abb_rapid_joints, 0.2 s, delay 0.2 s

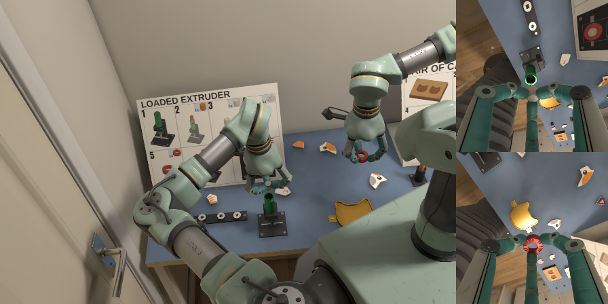R joints 108 44 -117 120 -110 84 -51, 425 -208 211, -1 0 -100, 15 -99 0, 28, tips 0 -19 146, 19 12 146, -21 11 146. L joints 74 19 -74 99 -144 124 19, 474 34 191, -4 -7 -100, 97 -26 -2, 14, tips 0 16 132, 13 -7 132, -12 -7 132. Torso joints 458. Base. Camera -168 318 1079, 66 -20 -73, -43 -89 -14
T_ROB_R: MoveAbsJ [107.9,43.9,-117.0,120.1,-110.0,84.4,-50.6], vmax, fine, tool0;
T_ROB_R: g_MoveTo 27.9;
T_ROB_R: Set_thumb [0.0,-19.5,146.3];
T_ROB_R: Set_index [19.4,12.0,145.9];
T_ROB_R: Set_middle [-20.6,11.3,146.2];
T_ROB_L: MoveAbsJ [74.0,19.1,-73.5,99.1,-143.9,123.6,18.7], vmax, fine, tool0;
T_ROB_L: g_MoveTo 13.6;
T_ROB_L: Set_thumb [0.0,15.8,131.8];
T_ROB_L: Set_index [12.7,-6.8,131.9];
T_ROB_L: Set_middle [-12.4,-7.0,131.8];
Set_torso [458.3];
Set_base [0.0,0.0,0.0];

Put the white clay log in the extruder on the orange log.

T_ROB_R: MoveAbsJ [107.8,43.9,-117.0,120.0,-110.0,84.4,-50.5], vmax, fine, tool0;
T_ROB_R: g_MoveTo 13.4;
T_ROB_R: Set_thumb [0.0,-10.2,143.0];
T_ROB_R: Set_index [8.1,5.9,140.4];
T_ROB_R: Set_middle [-9.2,5.0,141.2];
T_ROB_L: MoveAbsJ [69.6,20.1,-71.4,95.2,-140.6,120.2,15.4], vmax, fine, tool0;
T_ROB_L: g_MoveTo 0.2;
T_ROB_L: Set_thumb [0.0,12.6,129.6];
T_ROB_L: Set_index [6.0,-3.4,127.2];
T_ROB_L: Set_middle [-6.4,-3.9,128.4];
Set_base [0.0,-0.1,0.0];
